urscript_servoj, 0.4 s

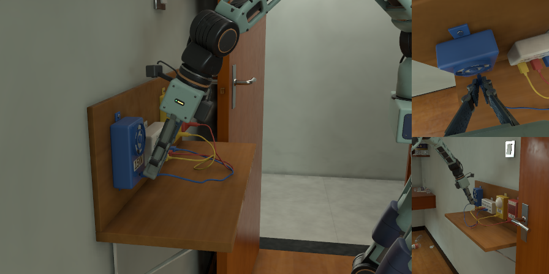R joints -47 50 -1 77 -26 36 57, 557 450 96, 42 5 -91, 15 -99 1, 11. Torso joints 406. Camera 204 1205 368, 30 -92 -25, -95 -31 0
servoj([-0.8269, 0.8798, -0.0196, 1.3423, -0.4531, 0.6239, 1.0001])
rq_move(235)
set_torso([0.406])

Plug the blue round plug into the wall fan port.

servoj([-0.8078, 0.9111, -0.0144, 1.2842, -0.4529, 0.6329, 0.9776])
rq_move(255)
